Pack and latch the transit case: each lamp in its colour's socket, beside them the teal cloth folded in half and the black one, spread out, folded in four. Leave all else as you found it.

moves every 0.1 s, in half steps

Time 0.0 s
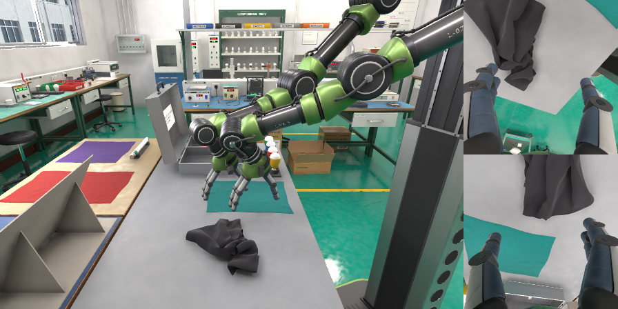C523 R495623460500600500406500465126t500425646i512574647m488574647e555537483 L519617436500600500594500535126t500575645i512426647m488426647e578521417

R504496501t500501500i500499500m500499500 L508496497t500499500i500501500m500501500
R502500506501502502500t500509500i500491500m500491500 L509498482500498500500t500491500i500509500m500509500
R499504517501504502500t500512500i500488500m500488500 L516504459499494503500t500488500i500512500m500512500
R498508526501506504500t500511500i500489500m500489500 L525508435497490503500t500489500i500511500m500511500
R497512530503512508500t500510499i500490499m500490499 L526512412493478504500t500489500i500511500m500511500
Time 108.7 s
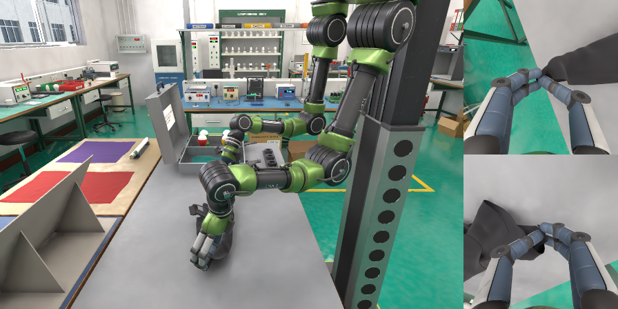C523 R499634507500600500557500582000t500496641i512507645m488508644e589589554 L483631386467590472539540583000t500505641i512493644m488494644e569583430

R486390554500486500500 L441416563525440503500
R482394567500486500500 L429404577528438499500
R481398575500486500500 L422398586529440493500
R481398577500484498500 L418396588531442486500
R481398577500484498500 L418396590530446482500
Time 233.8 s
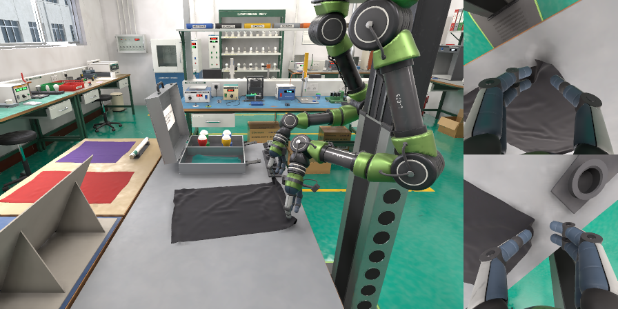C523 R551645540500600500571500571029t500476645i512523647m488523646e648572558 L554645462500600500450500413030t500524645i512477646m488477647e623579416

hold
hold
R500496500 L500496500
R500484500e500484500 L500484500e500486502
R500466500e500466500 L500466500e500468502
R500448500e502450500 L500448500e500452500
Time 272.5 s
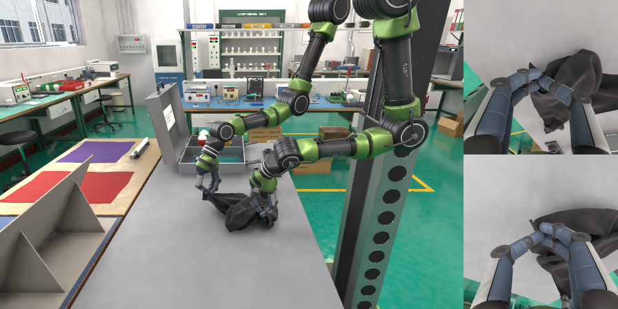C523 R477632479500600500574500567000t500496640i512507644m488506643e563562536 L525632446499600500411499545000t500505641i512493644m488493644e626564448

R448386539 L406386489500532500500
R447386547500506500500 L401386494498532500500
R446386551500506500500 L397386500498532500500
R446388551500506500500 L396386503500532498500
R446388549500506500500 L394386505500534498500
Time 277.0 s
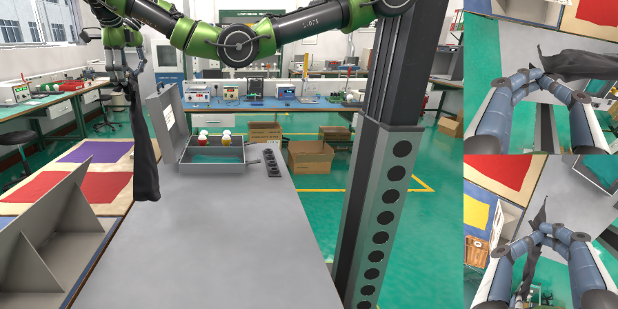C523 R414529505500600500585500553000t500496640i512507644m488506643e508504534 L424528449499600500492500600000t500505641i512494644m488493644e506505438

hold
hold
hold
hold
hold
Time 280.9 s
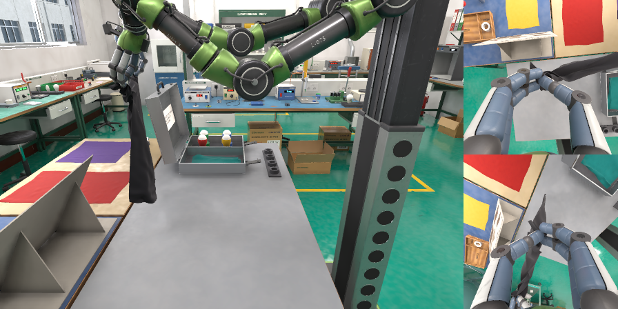C523 R414529505500600500585500553000t500496640i512507644m488506643e508504534 L424528449454589500520510598000t500505641i512494644m488493644e517527438

L508502503468538550500
L508502503465536547500
L508500503463536543500
L506500503458536539500
L506500503452536536500
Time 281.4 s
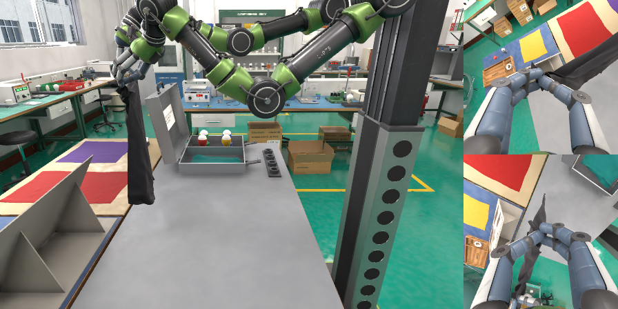C523 R414529505500600500585500553000t500496640i512507644m488506643e508504534 L424528449427569497535541584000t500505641i512494644m488493644e525538440

L506502501448536535500
L506502501448536533500
L504502502445538529500
L504500501444538523500
L504500501442538519500
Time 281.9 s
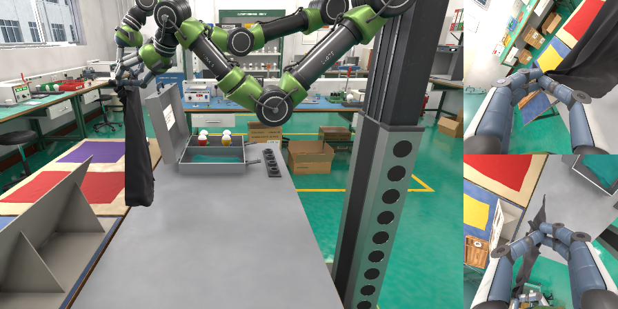C523 R414529505500600500585500553000t500496640i512507644m488506643e508504534 L425528449413550496541575552000t500505641i512494644m488493644e531544443

L504500501442536517500
L504500501443536513500m500516492
L504500501445534509500
L504498500446532505500i500515492
L502498500446530503500
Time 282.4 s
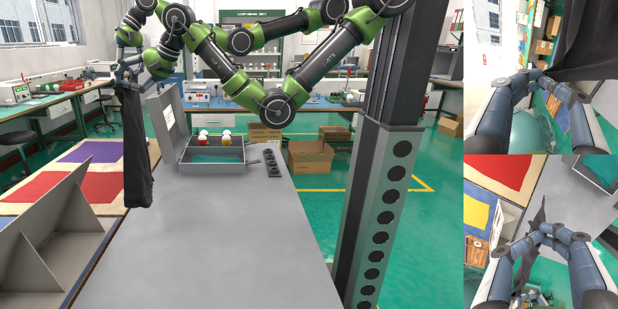C523 R414529505500600500585500553000t500496640i512507644m488506643e508504534 L425528448409541501541591508000t500505641i512494644m488493644e534546446

L502498500448530500500
L502498502449530498500
L502496500449532494500
L502496502449532492500
L502496500448532488500
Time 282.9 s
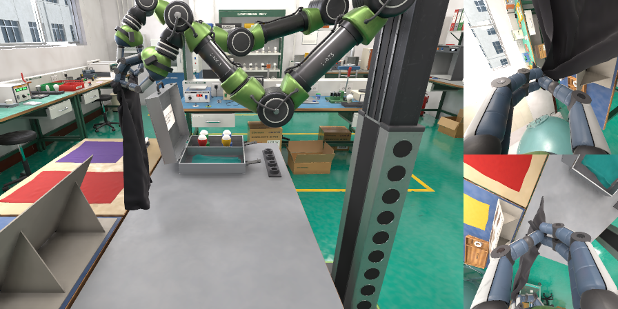C523 R414529505500600500585500553000t500496640i512507644m488506643e508504534 L424528448410544506540586467000t500505641i512494644m488493644e533546448

L502496502448532484500
L502496502445534482500
L502494502445534479500
L502496500446536474500
L502496502446538468500t500482490
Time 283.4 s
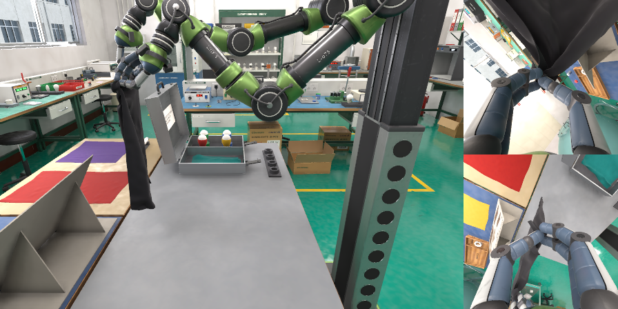C523 R414529505500600500585500553000t500496640i512507644m488506643e508504534 L424528448419558508537561430000t500505641i512494644m488493644e529542451

L500494502447538464500
L500494502447538460500
L500494502452538457500
L500494502458538455500
L500494500464536452500
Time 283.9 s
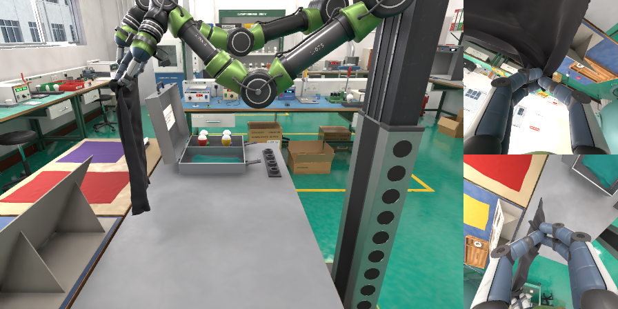C523 R414529505500600500585500553000t500496640i512507644m488506643e508504534 L424528449439580504525523406000t500504641i512494644m488493644e522533455

L498494500468536452500
L498494500474536449500
L498494502481536444500m500517492
L498494502485534441500
L498496500489538441500
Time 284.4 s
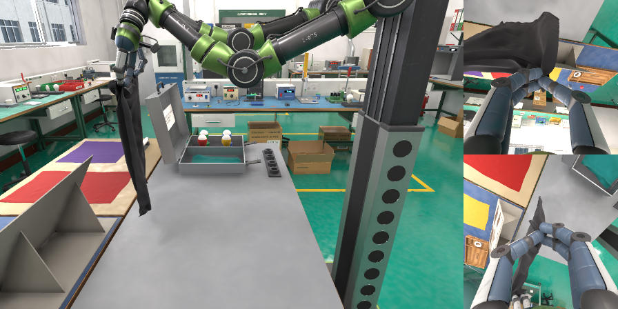C523 R414529505500600500585500553000t500496640i512507644m488506643e508504534 L424528449473596499505501400000t500504641i512494644m488493644e512518456

L498496500490554449500i500516492
L500496500495570460500
L502496500497558476500
L504496500499536490500
Lt500482489
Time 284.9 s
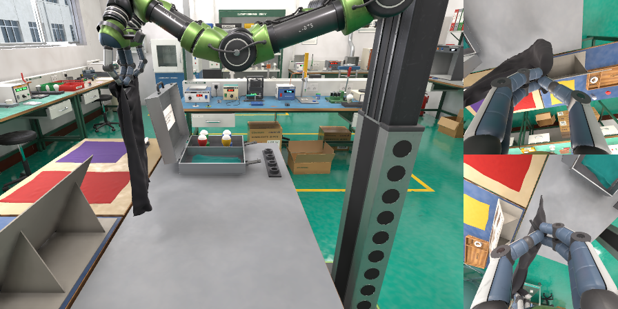C523 R414529505500600500585500553000t500496640i512507644m488506643e508504534 L424528449499600499468499405000t500504641i512494644m488493645e508509456

L504498500
hold
hold
hold
hold
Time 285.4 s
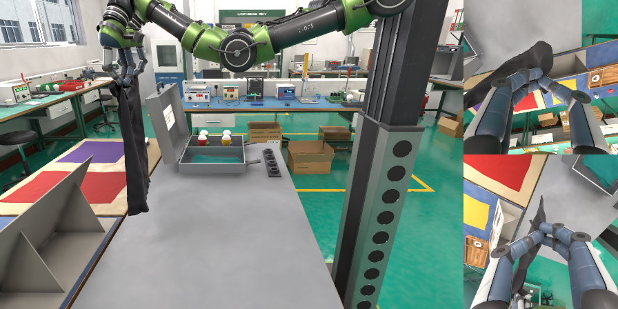C523 R414529505500600500585500553000t500496640i512507644m488506643e508504534 L424528448499600499467499406000t500504641i512494644m488493645e508509456

L502498500502500500500
hold
hold
hold
hold
